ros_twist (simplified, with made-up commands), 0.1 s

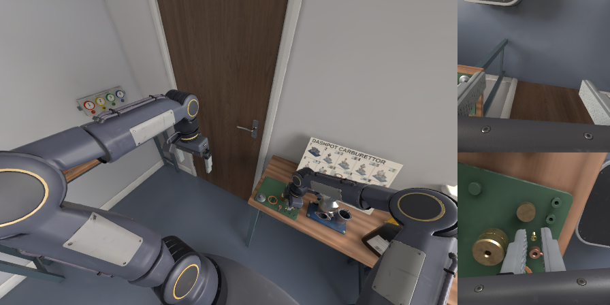R 515 -64 34, 0 0 -100, -96 -27 0, 16. L 331 315 338, 0 0 -100, 0 100 0, 110. Base. Camera 47 38 742, 66 32 -68, 44 -90 0

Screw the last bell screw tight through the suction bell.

right_twist: {linear: {x: -0.002, y: -0.003, z: -0.025}, angular: {x: 0.01, y: -0.03, z: 0.00}}
right_gripper: {position: 0.017}
left_twist: {linear: {x: 0.000, y: 0.000, z: 0.000}, angular: {x: 0.00, y: 0.00, z: 0.00}}
left_gripper: {position: 0.110}
cmd_vel: {linear: {x: 0.000, y: 0.000}, angular: {z: 0.00}}
